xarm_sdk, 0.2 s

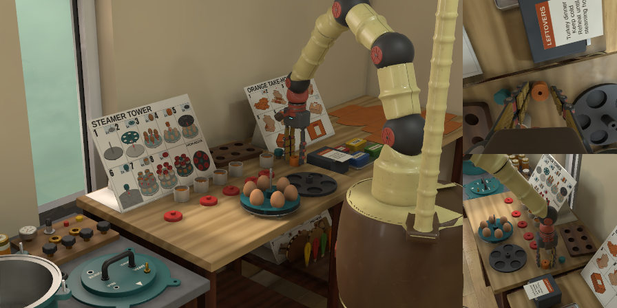R 399 -465 32, 0 0 -100, -77 64 0, 50. Base. Camera 75 1824 928, 22 -91 -36, -97 -24 0
arm.set_servo_cartesian([399.2, -464.7, 31.7, 179.8, -0.1, -129.7])
arm.set_gripper_position(322)
base.move(0.0, 0.0, 0.0)

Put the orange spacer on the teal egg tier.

arm.set_servo_cartesian([398.8, -464.7, 31.7, 179.6, -0.1, -129.7])
arm.set_gripper_position(212)
base.move(0.0, -0.1, 0.0)
